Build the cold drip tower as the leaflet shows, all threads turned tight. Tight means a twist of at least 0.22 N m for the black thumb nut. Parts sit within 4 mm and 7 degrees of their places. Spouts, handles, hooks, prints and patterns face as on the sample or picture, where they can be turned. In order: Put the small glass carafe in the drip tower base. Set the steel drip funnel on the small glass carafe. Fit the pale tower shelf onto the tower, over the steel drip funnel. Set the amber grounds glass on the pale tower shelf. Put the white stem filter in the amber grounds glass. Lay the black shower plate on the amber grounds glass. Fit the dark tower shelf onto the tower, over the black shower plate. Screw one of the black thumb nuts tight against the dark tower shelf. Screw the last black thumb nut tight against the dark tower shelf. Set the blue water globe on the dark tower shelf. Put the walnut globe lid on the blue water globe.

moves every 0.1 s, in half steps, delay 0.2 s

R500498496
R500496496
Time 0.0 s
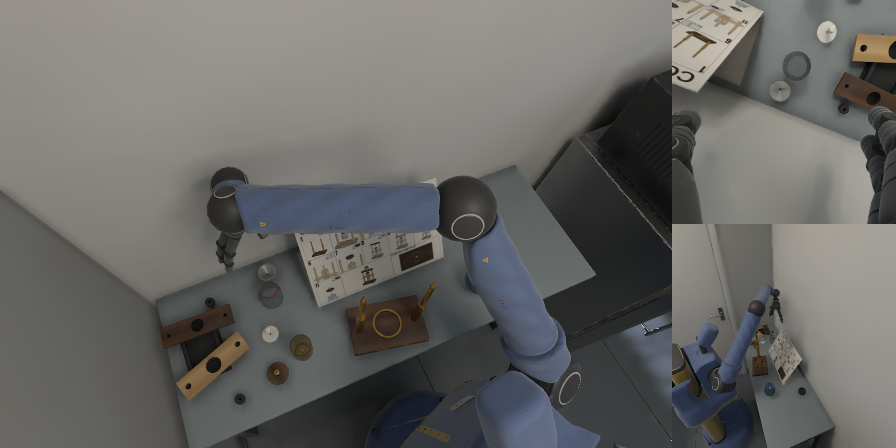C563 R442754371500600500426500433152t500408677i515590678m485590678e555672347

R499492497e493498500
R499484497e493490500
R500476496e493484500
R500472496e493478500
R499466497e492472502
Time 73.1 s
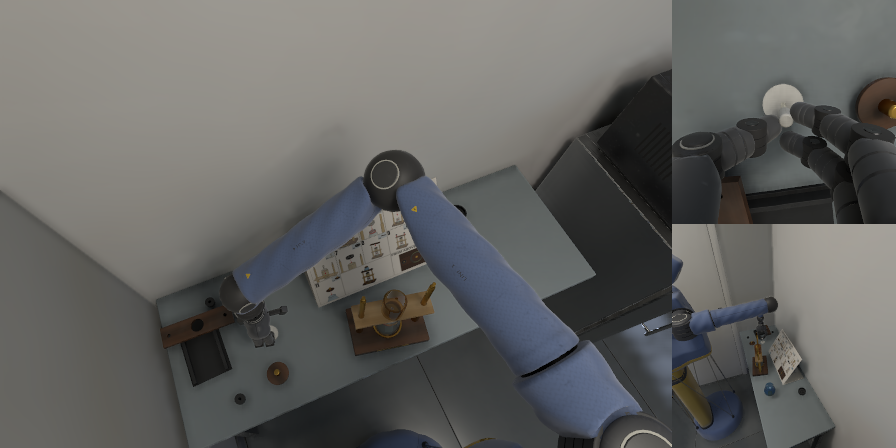C563 R442820329500600500521500402002t500486676i515515679m485507677e527675366

R501398498e518436505
R506394499e525436506
R514396504e529436507
R526402507e538434508
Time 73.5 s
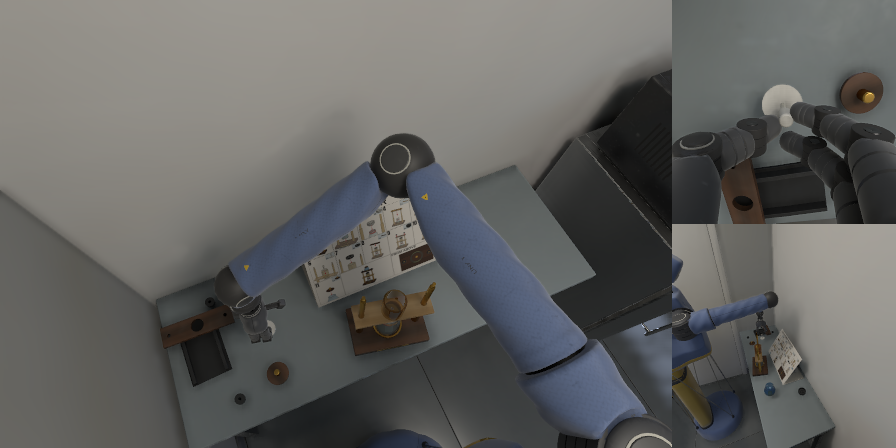C563 R443801329500600500521500402002t500486676i515515679m485507677e531661367

R545414512497500498500
R560422517
R575432524
R583440529
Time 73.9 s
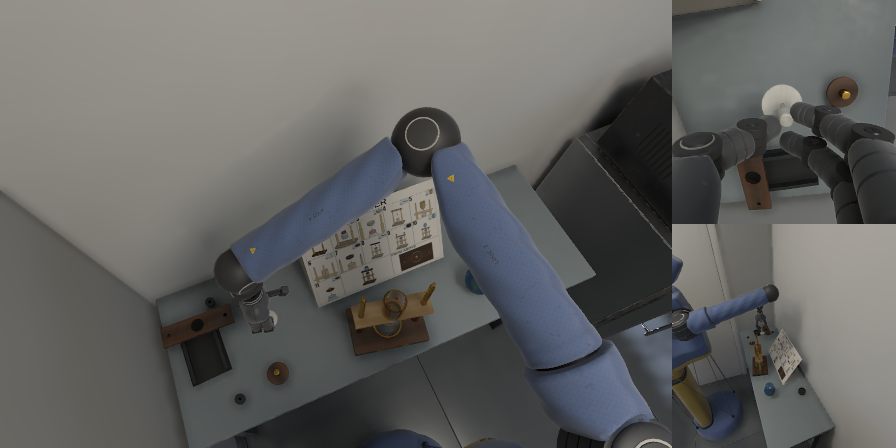C563 R450782332500600499521499402002t500486676i515515679m485507677e543648370

R587448531e589462524
R586450533e591462520
R586450533e595468518
R586452533t500504499i500492497e601472517
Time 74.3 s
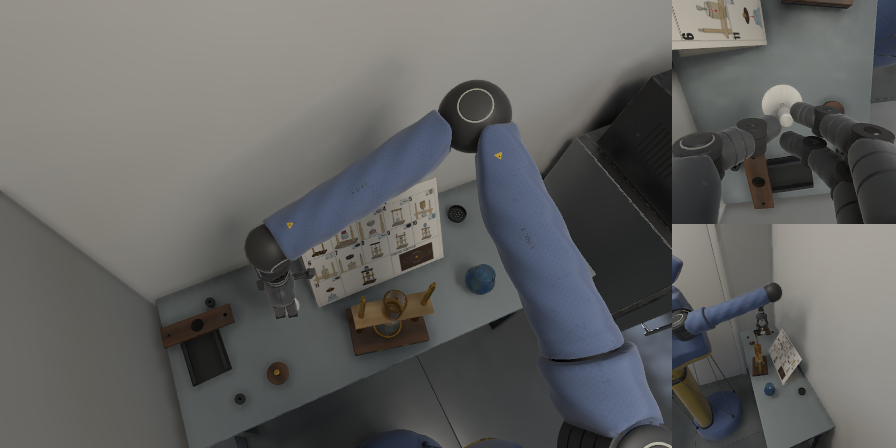C563 R468770338500600499521499402002t500486676i515515679m485507677e563639375

R587452534499500497500e601474512
R588452533e601478510
R589454528e603480506
R591456525498500499500e606482501
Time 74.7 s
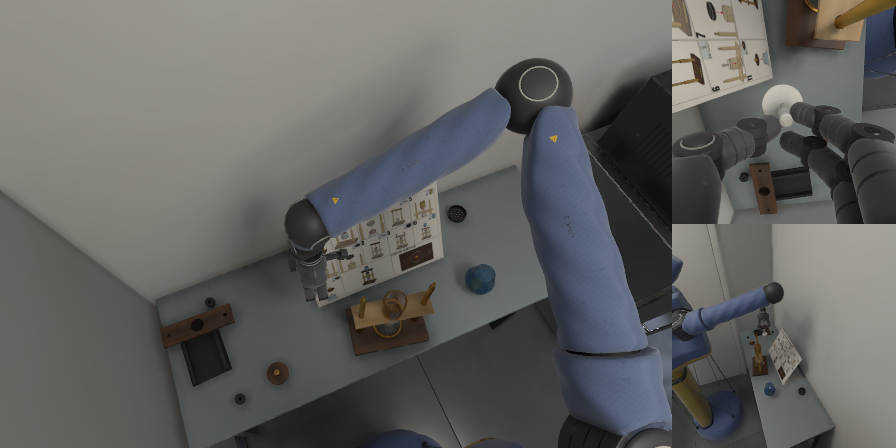C563 R487759346500600499521499402002t500486676i515515679m485507677e585632378

R593462514e605488498
R594468501499500497500e602492496
R593480484e591500494
R590492467499500497500e584506494
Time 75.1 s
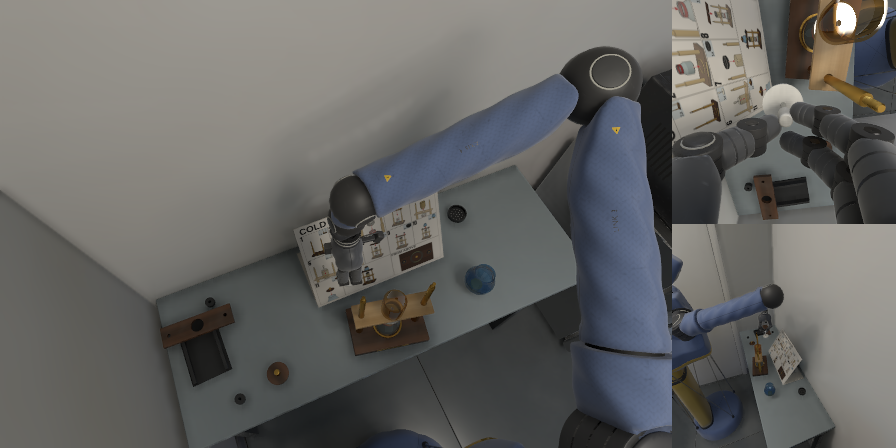C563 R507751351500600498521498402002t500486676i515515679m485507677e609629377

R583506451e571510496
R573516442
R553520446
R536518459
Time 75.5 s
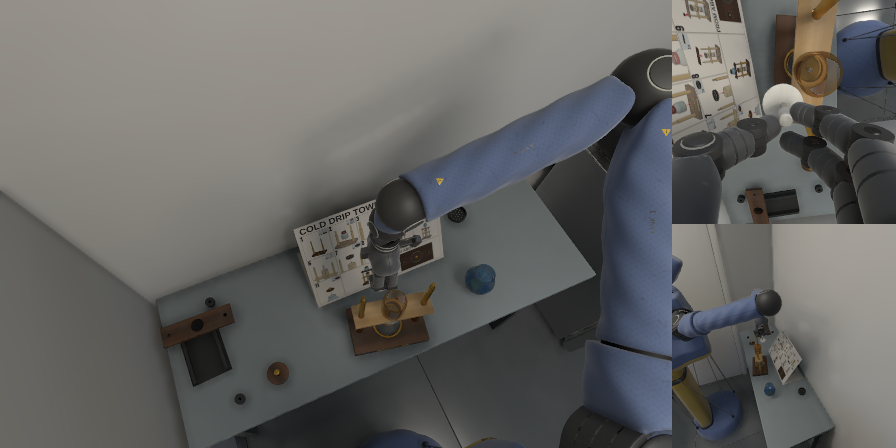C563 R526751343500600498521498402002t500486676i515515679m485507677e624630376

R517510477
R504502490498500499500
hold
hold
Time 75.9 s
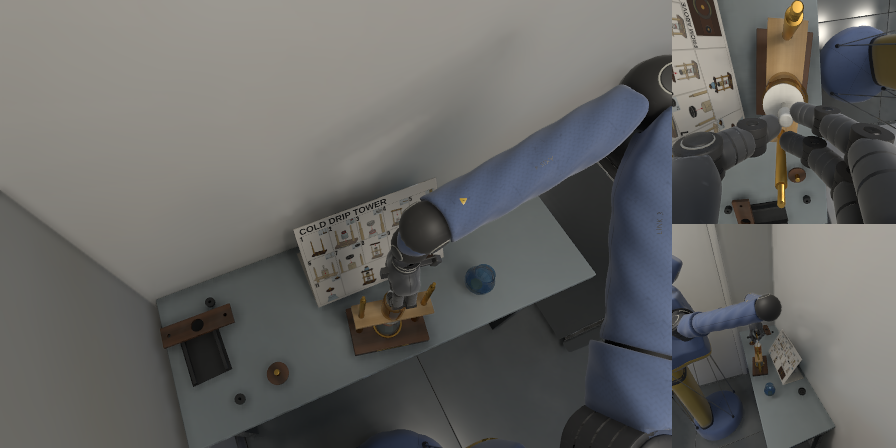C563 R533754337500600498521498402002t500486677i515515679m485507677e626632376

hold
hold
hold
R498496496
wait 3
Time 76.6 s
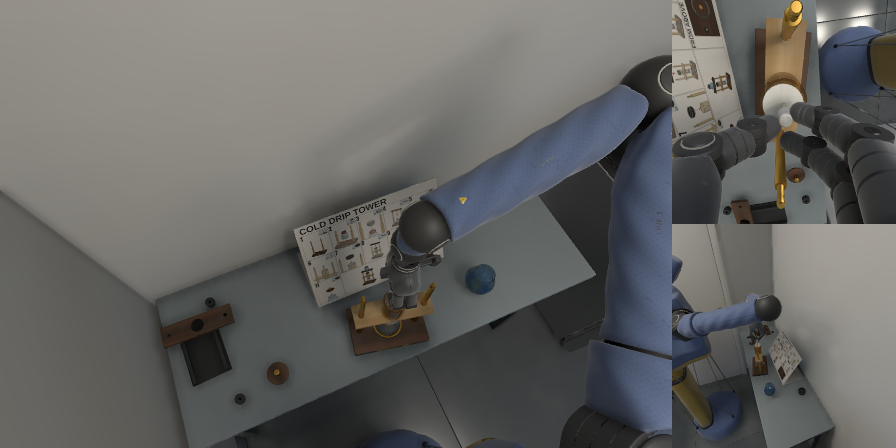C563 R533754337501600497521497402002t500486677i515515679m485507677e626632376

R500506496
R500514496
R498516496498500499500
R498516496e498510503
R498516496
